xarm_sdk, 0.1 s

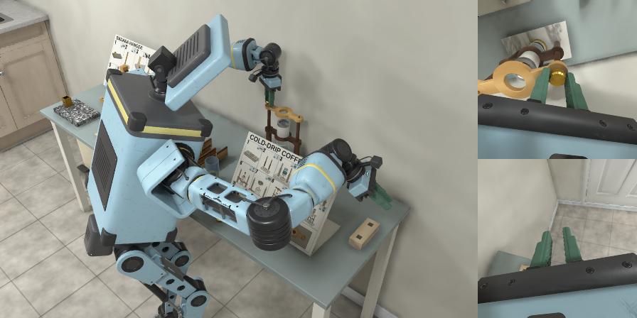R 551 -532 351, 56 -53 -64, -69 -72 0, 19. L 569 201 291, 0 0 -100, 7 100 0, 25. Base. Camera -181 -1178 1207, 32 72 -61, 91 -42 -3
right.set_servo_cartesian([550.6, -531.7, 350.9, -179.9, -50.4, -43.8])
right.set_gripper_position(148)
left.set_servo_cartesian([568.6, 200.7, 290.7, -179.9, -0.2, 176.1])
left.set_gripper_position(195)
base.move(0.0, 0.0, 0.0)

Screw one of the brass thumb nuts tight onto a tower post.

right.set_servo_cartesian([550.4, -531.7, 351.0, -179.9, -50.4, -43.9])
left.set_servo_cartesian([568.7, 200.4, 290.7, -179.9, -0.2, 152.0])
left.set_gripper_position(149)
